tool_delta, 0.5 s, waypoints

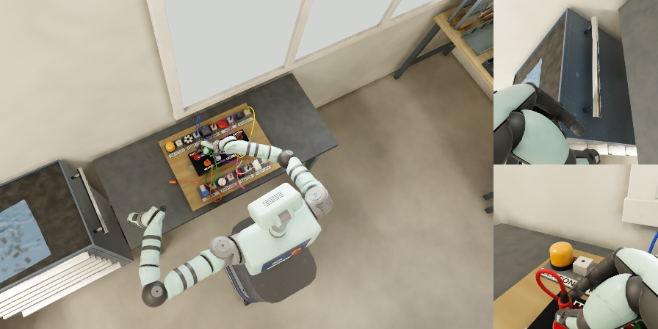R -123 1793 685, -57 68 -47, -63 0 77, 2, tips 12 29 104, 14 50 105, 6 38 52. L -360 1635 292, -10 97 -24, 93 0 -38, 10, tips 13 -23 104, 13 -56 105, 5 -36 62. Base. Camera 2694, 7 94 33, 100 -7 0

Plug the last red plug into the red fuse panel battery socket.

R496500504500500500498t502514495i502486495m500500500 L500500500500500500499t500500500i500500500m500500499 B500500500
